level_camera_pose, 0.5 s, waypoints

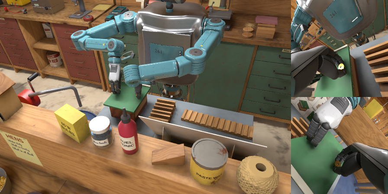R -188 715 921, 1 100 0, -19 0 -98, 18, tips 14 30 124, 24 63 125, 6 64 124. L -82 715 873, -1 100 1, 7 1 -100, 18, tips 16 -30 124, 24 -63 125, 6 -64 125. Base. Camera 835, -4 64 77, 100 6 0
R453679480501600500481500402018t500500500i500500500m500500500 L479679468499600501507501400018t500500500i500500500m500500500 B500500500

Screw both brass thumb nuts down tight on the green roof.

R453679480500600499471500404025t500496500i500504500m500504500 L479679469500600500496500400024t500502501i500496500m500497500
